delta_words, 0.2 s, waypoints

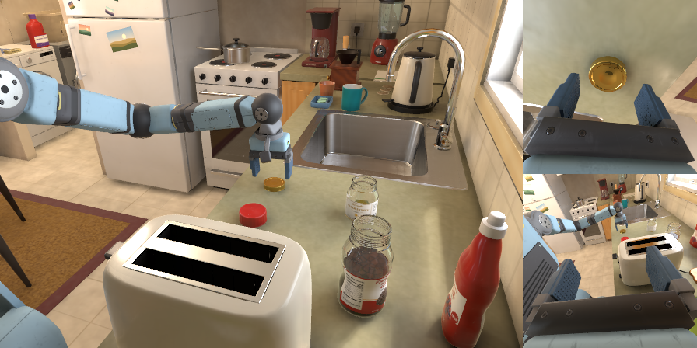R -288 138 162, 34 7 94, 94 3 -34, 94. L 19 462 864, 6 100 3, -95 5 30, 79. Camera 508, -1 48 88, 100 2 0

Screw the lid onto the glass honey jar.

R right 0 L right 5 down 20 tipnear 2 tipleft 3
